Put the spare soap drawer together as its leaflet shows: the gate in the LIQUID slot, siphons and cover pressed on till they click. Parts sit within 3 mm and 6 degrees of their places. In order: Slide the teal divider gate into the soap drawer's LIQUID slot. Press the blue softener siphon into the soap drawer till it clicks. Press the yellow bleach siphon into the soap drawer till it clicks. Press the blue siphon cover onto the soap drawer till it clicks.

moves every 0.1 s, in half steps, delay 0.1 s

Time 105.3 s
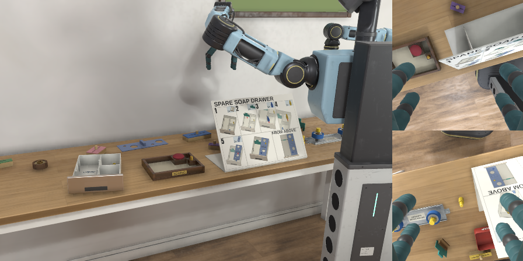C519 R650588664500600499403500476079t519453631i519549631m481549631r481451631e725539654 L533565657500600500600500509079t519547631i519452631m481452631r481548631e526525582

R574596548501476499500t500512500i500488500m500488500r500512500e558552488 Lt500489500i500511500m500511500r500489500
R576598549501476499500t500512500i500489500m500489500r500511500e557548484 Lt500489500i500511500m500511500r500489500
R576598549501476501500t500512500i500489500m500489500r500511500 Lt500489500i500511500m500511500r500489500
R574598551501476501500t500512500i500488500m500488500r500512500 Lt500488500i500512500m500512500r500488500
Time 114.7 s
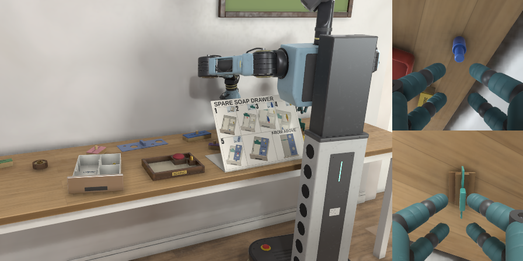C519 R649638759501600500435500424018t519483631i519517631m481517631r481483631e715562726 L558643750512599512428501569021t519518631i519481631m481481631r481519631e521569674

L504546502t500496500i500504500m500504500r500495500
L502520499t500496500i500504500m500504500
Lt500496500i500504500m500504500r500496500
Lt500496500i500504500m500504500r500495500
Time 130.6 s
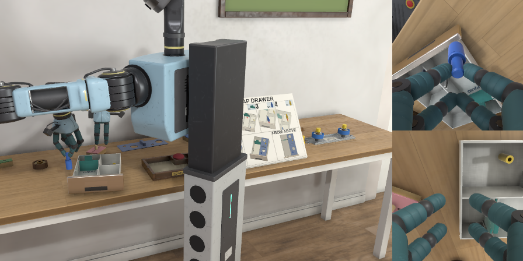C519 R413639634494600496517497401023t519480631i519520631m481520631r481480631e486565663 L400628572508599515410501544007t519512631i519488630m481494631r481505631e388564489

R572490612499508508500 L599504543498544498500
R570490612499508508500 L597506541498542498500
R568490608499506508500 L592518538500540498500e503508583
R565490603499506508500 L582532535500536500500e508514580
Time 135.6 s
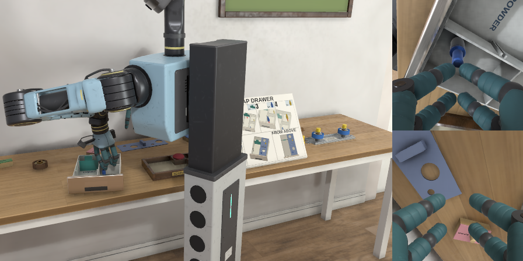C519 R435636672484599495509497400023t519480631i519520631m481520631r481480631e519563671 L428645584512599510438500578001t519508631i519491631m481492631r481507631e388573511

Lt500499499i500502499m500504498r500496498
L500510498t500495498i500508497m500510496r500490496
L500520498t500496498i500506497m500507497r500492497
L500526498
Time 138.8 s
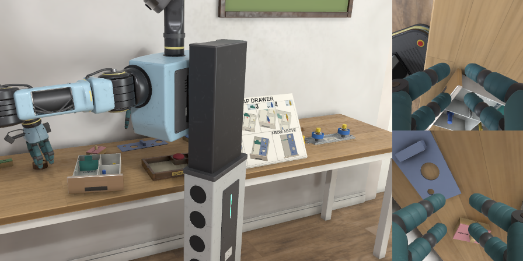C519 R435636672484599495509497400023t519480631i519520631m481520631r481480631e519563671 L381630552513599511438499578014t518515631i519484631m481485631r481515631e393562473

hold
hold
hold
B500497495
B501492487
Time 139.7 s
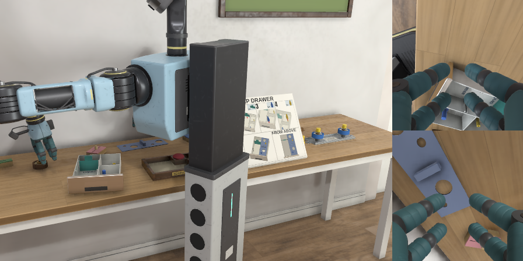C519 R446635680484599497503497400023t519480631i519520631m481520631r481480631e529563675 L382630563513599510443499582014t518515631i519484631m481485631r481515631e392561484

B501464444
B500460437
B500456431
B500452426
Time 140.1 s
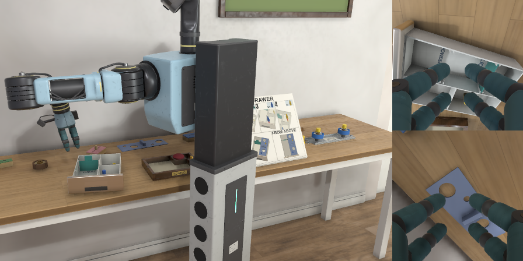C519 R477636700483599499487497401023t519480631i519520631m481520631r481480631e558563681 L395629595515599508457499590014t518515631i519484631m481485631r481515631e392561515

B500449422
B500448419
B500447418
B500447417
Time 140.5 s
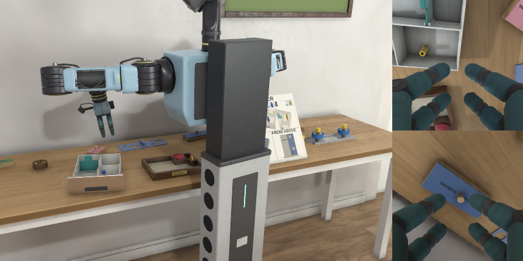C519 R525636719483599503465497406023t519480631i519520631m481520631r481480631e600563682 L422629635516599504478500598014t518515631i519484631m481485631r481515631e401561558

B500447418
B500448419
B500449422
B500451425
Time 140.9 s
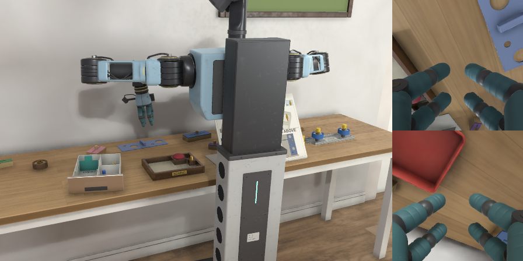C519 R580636726484599507443497418023t519480631i519520631m481520631r481480631e644563672 L460629670516599500502500600014t518515631i519484631m481485631r481515631e420561600

B500455430
B500459436
B501463443
B501468450
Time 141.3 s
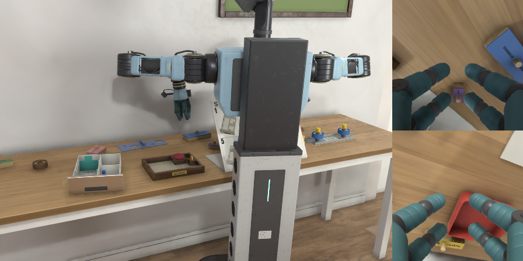C519 R633636721486599510426497433023t519480631i519520631m481520631r481480631e685563651 L503629693516599496525500597014t518515631i519484631m481485631r481515631e451561637

B501473458
B501479466
B501484476
B500491485
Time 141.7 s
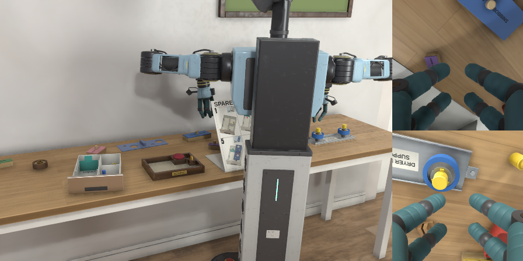C519 R659636713487598512419497442023t519480631i519520631m481520631r481480631e701563640 L526629701515599494537500593014t518515631i519484631m481485631r481515631e466561650

hold
hold
hold
hold
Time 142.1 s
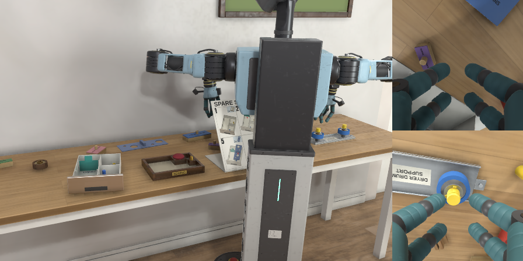C519 R662636712488599512418497443023t519480631i519520631m481520631r481480631e702563638 L529629702515599494538499592014t518515631i519484631m481485631r481515631e467561651

hold
hold
hold
hold
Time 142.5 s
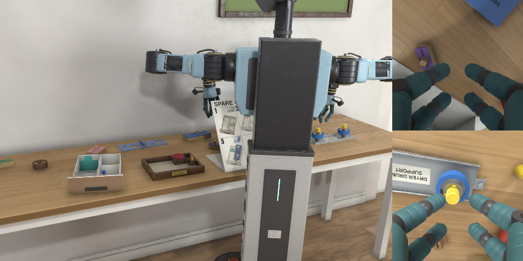C519 R662636712488599512418497443023t519480631i519520631m481520631r481480631e702563638 L529629702515599494538499592014t518515631i519484631m481485631r481515631e467561652

R482502487
R465508474501500498500
R441514459
R427518448501498498500
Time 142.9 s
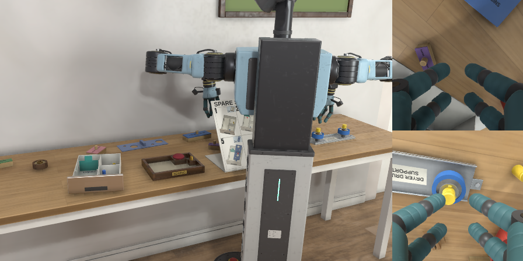C519 R658637709489599512418498443023t519480631i519520631m481520631r481480631e702563638 L529629702515599494538499592014t518515631i519484631m481485631r481515631e467561652

R419520442503498500500
R419520442503498500500
R431516451501498498500
R447512463501498498500
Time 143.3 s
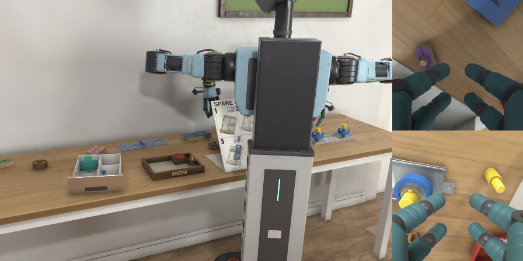C519 R647640701489598514418499443023t519480631i519520631m481520631r481480631e702564638 L529629702515599494538499592014t518515631i519484631m481485631r481515631e467561652

R470508477
hold
hold
hold
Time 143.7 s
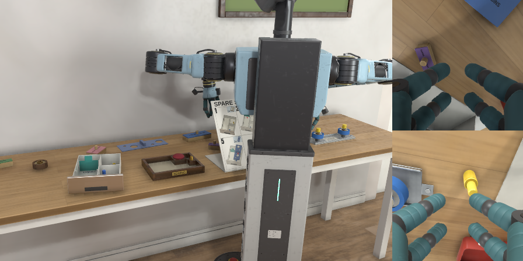C519 R640641696490598514418500442023t519480631i519520631m481520631r481480631e701566640 L529629702515599494538499592014t518515631i519484631m481485631r481515631e467561652

hold
R482516497
R468536496t500505500i500495500m500495500r500505500
R464552495e475520534
R475554497t500505500m500495500e481516526
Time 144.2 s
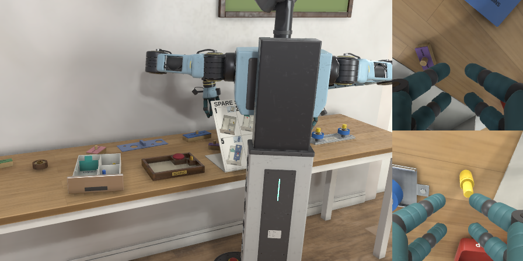C519 R637645696490599514418500442019t519482631i519518631m481518631r481481631e698568643 L529629702515599494538499592014t518515631i519484631m481485631r481515631e467561652

R487538498t500506500i500495500m500495500r500505500
Rt500505500i500495500m500495500r500504500
Rt500506500m500495500r500504500
Rt500500499i500501500m500495500r500505500
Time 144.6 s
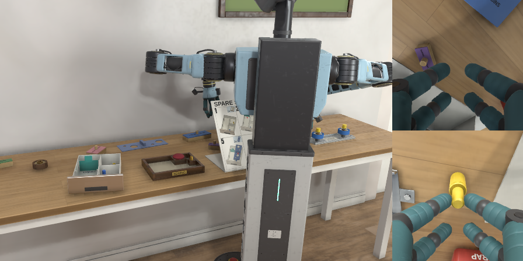C519 R634651696490599514418500442010t519487631i519514631m481513631r481486631e697569645 L529629702515599494538499592014t518515631i519484631m481485631r481515631e467562652

Rm500495500
Rt500499499m500495500r500505500
Rm500495500r500505500
Ri500499500r500505500
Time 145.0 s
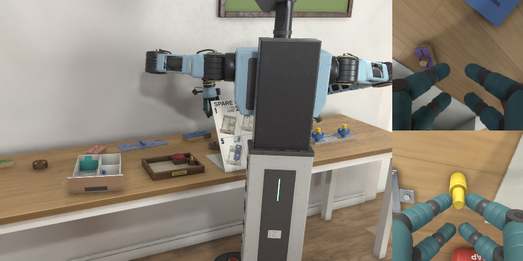C519 R634651696490599514418500442012t519487631i519515631m481508631r481491631e697569645 L529629702515599494538499592014t518515631i519484631m481485631r481515631e467562652

Rt500502500i500496499m500497499r500503499
Rt500506498i500490496m500491495r500508496
Rt500510496i500484493m500485492r500514492
Ri500484493m500485492r500515492
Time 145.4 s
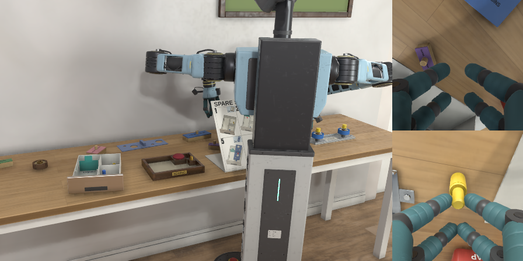C519 R634651696490598514418500442010t519488631i519514631m481506631r481493631e697569645 L529629702515599494538499592014t518515631i519484631m481485631r481515631e467562651

Rt500510496i500484493m500485492r500515492
hold
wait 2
R506474502
R514448505
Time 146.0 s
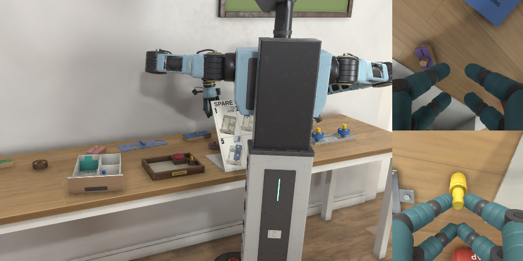C519 R634651696490598514418500442007t519489630i519513630m481505631r481494630e697569645 L529629702515599494538499592014t518515631i519484631m481485631r481515631e467562651

R529416511
R542402517
R563404529
R579420544
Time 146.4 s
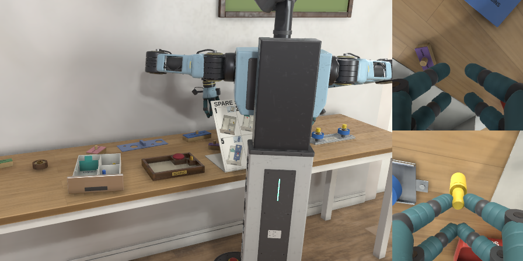C519 R638640698490598514418500442007t519489630i519513630m481505631r481494630e700565642 L529629702515599494538499592014t518515631i519484631m481485631r481515631e467562651

R593448556
R595472563
R584488555500500500500
R563494542
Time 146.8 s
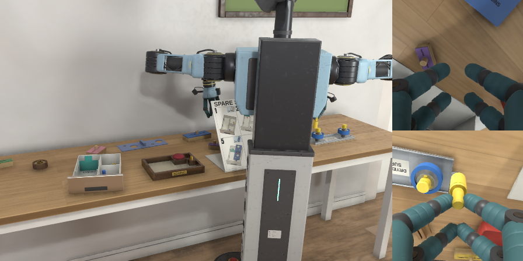C519 R654629708489598514419499442007t519489630i519513630m481505631r481494630e702561638 L529629702515599494538499592014t518515631i519484631m481485631r481515631e467562652

R538498523
R517498510
hold
hold
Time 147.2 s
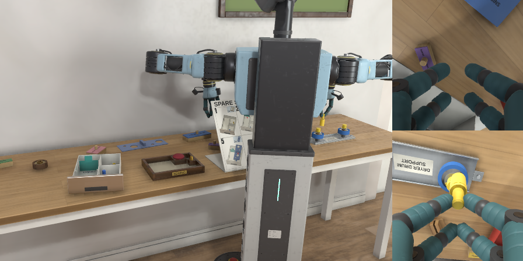C519 R661628713489598514419499442007t519489630i519513630m481505631r481494630e702561638 L529629702515599494538499592014t518515631i519484631m481485631r481515631e467562651

hold
hold
B500503505
B499509513
B498516524
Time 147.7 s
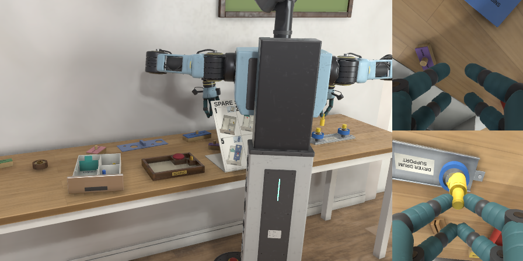C519 R660628713489598514419500442007t519489630i519513630m481505631r481494630e701561639 L529629702515599494538500593014t518515631i519484631m481485631r481515631e466562651

B498522533
B497528542
B496534550
B495539558
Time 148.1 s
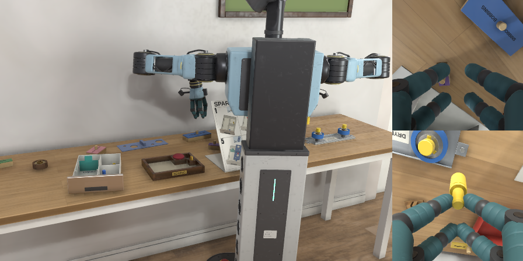C519 R640628720488598513424500435007t519489630i519513630m481505631r481494630e688561649 L510629696516599496529500596014t518515631i519484631m481485631r481515631e453562640

B495543565
B494546571
B493549576
B492552579
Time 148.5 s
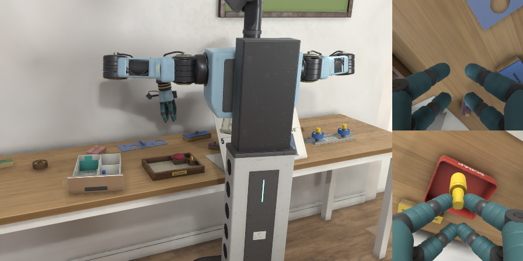C519 R597629727486598510438500422007t519489630i519513630m481505631r481494630e657561666 L474629679516599499511500599014t518515631i519484631m481485631r481515631e428562613

B492554582
B491554583
B491554583
B492554581
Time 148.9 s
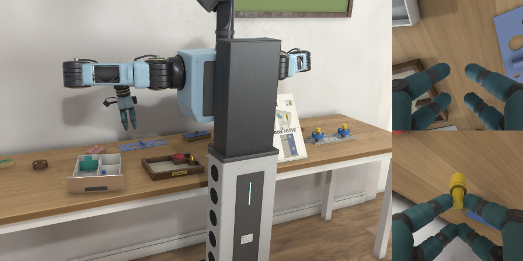C519 R542628723484598507459500409007t519489630i519513630m481505631r481494630e615561679 L433629648516599503487499599014t518515631i519484631m481485631r481515631e405561573

B493552579
B493549576
B493546571
B494543565
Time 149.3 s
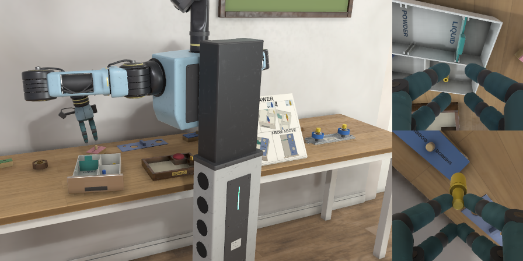C519 R489628708483599503481500402007t519489630i519513630m481505631r481494630e571561682 L402629608515599507464499593014t518515631i519484631m481485631r481515631e392562529

B495539558
B496534551
B497528543
B498522534
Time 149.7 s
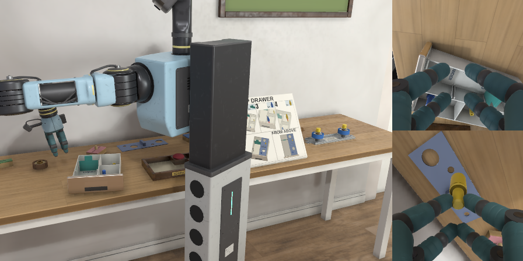C519 R454628687483599500499500400007t519489630i519513630m481505631r481494630e539561677 L385629574514599509448499585014t518515631i519484631m481485631r481515631e389562495

B498516524
B499509514
hold
hold
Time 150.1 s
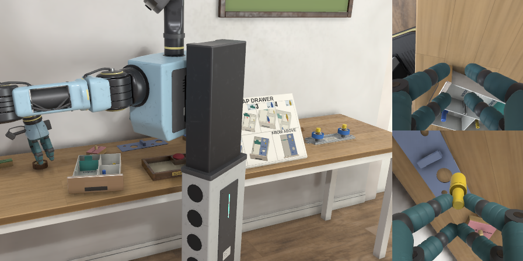C519 R439628677483599499506500400007t519489630i519513630m481505631r481494630e525561673 L379629559513599510441499581014t518515631i519484631m481485631r481515631e390562480

Ri500485494
hold
hold
R492498471
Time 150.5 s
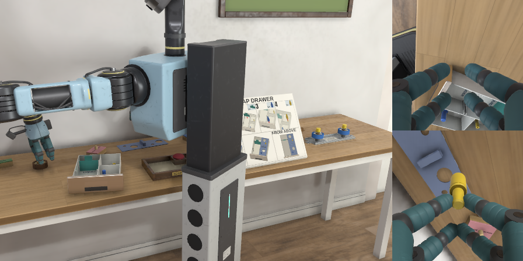C519 R440629678483598498506500400007t519489630i519513631m481505631r481494630e525561673 L380629559513599510441500581014t518515631i519484631m481485631r481515631e390562480

R485500442
R474500407
R466500385
R461500372
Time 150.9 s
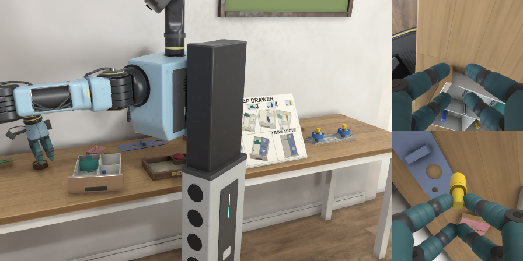C519 R437629670483598499506500400007t519489630i519513631m481505631r481494630e522562673 L380629559513599510441499581014t518515631i519484631m481485631r481515631e390562480

R459500368502500500500e430500496
R459500366e418500491
R459500366e413498486
R461502366
